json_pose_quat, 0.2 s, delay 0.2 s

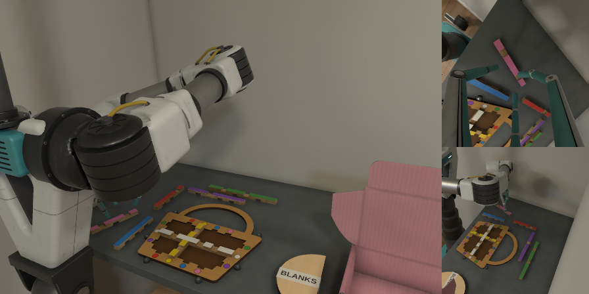R 324 154 64, 13 16 -98, 98 13 16, 62, tips 0 -49 200, 11 6 200, -43 25 199. Camera -295 -553 583, 82 44 -37, 46 -89 -5
{"arm": {"position": [0.324, 0.154, 0.064], "rotation": [0.001, -0.651, -0.752, -0.105], "gripper": 0.062, "thumb": [0.000, -0.049, 0.200], "index": [0.011, 0.006, 0.200], "middle": [-0.043, 0.025, 0.199]}}

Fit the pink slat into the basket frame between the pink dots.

{"arm": {"position": [0.334, 0.168, 0.020], "rotation": [0.001, -0.654, -0.756, -0.003], "gripper": 0.061, "thumb": [0.000, -0.050, 0.199], "index": [0.012, 0.006, 0.199], "middle": [-0.042, 0.025, 0.199]}}
